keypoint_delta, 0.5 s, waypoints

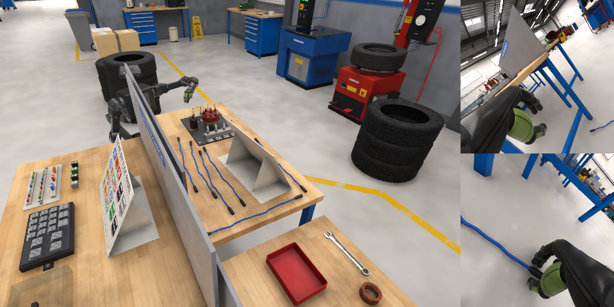R -999 1693 1741, 2 100 -1, 26 -1 -97, 28, tips 15 25 124, 23 67 125, 6 68 126, -10 41 66, -22 39 60. L -393 956 2102, -11 89 -44, 20 46 87, 26, tips 15 -27 124, 23 -67 125, 6 -68 125, -10 -40 67, -22 -39 59. Base. Camera 1708, 0 59 81, 100 0 0

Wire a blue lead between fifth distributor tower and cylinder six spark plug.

R499502502503500488497500512t500506500i500493500m500492500r500500500l501500499 L500500499499498497501502505t500500500i500500500r500500500l500500500 B500500500
